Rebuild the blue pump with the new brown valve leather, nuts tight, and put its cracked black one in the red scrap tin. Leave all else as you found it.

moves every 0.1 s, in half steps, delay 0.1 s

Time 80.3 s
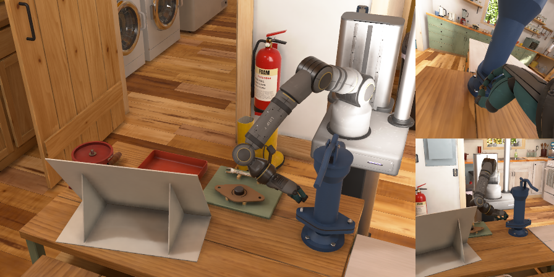C532 R563742549549586512553481417002t516529590i517549591m506538553e574656596

R523592520506538508500
R513570507504522507500
R506550503t500506497i500493496
R503528500t500502499i500498499
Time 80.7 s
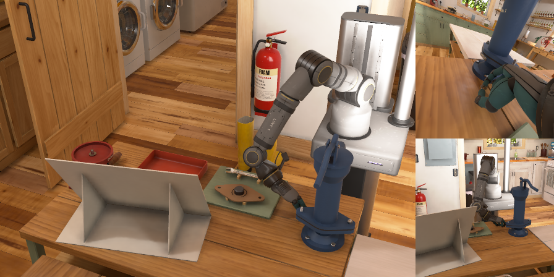C532 R566755553548588504535485407002t516529590i517549591m506538553e573657596

Rt500499500i500501500
Rt500499500
Rt500498500i501502500
R500502500t500497501
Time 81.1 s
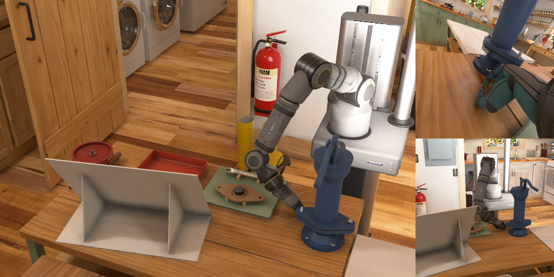C532 R566758553547588504534486407004t516528589i516551592m506538553e573658596

Rt499496501i500503500
Rt500495501i500502499
Rt499495501
hold
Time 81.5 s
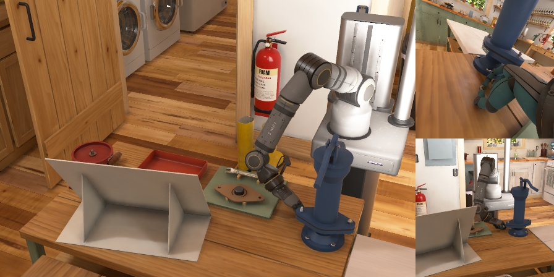C532 R566758553547588504534486407008t517526589i517553591m506538553e573658596

Rt499496502
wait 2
R500490500t498496502
R501472501499502499500i500500501
R506442506491506497500
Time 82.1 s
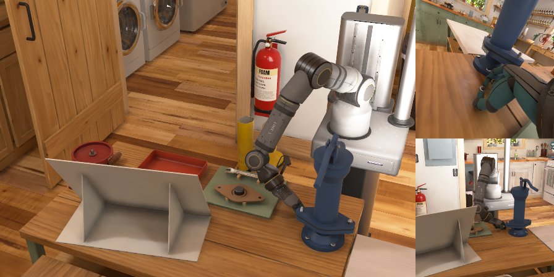C532 R566757553547588504534486407011t516523590i517554591m506538553e573658596

R510408510487512496500t499501500i499501500m500499503
R517378514477520495500t500503500m500500505
R526356517469526495500i498501500m500500505
R541356515455528495500t500502500m499500505
